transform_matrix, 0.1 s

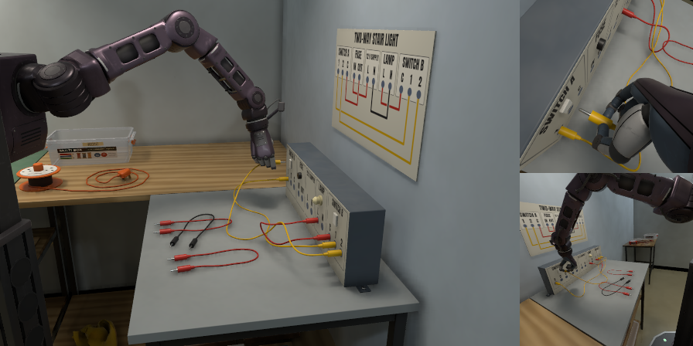R 407 -574 924, 53 -16 -83, -84 -22 -50, 2, tips 15 28 90, 16 48 91, 6 38 52, -8 36 47, -18 35 42. Base. Camera -782 -731 1309, 93 15 -32, 16 -99 0
matrix: 0.105 -0.839 0.533 0.407 -0.961 -0.223 -0.163 -0.574 0.256 -0.496 -0.830 0.924; gripper: 0.002; thumb: 0.015 0.028 0.090; index: 0.016 0.048 0.091; middle: 0.006 0.038 0.052; ring: -0.008 0.036 0.047; little: -0.018 0.035 0.042
base: 0.000 0.000 0.000

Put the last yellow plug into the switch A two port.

matrix: 0.104 -0.839 0.533 0.408 -0.961 -0.223 -0.163 -0.574 0.255 -0.496 -0.830 0.898; gripper: 0.000; thumb: 0.017 0.044 0.081; index: 0.018 0.033 0.082; ring: -0.008 0.035 0.048
